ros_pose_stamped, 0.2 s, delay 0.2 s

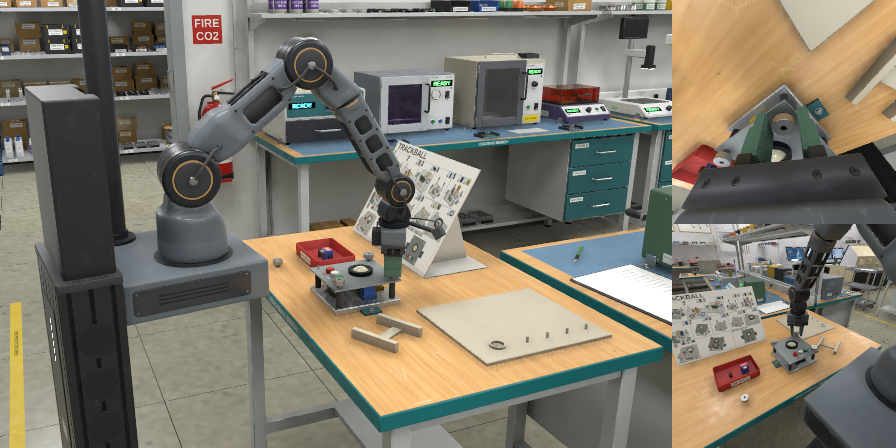R 495 -75 87, 0 0 -100, -56 -83 0, 32. Base. Camera -352 -1328 666, 47 83 -30, 87 -49 0
pose: {position: {x: 0.4954, y: -0.0754, z: 0.0865}, orientation: {x: -0.955, y: 0.296, z: -0.001, w: 0.002}}
gripper: {position: 0.0321}
base: {forward: 0.0000, left: 0.0000, turn_left: 0.000}

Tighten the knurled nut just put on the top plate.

pose: {position: {x: 0.4951, y: -0.0759, z: 0.0863}, orientation: {x: -0.950, y: 0.312, z: 0.000, w: 0.002}}
gripper: {position: 0.0151}
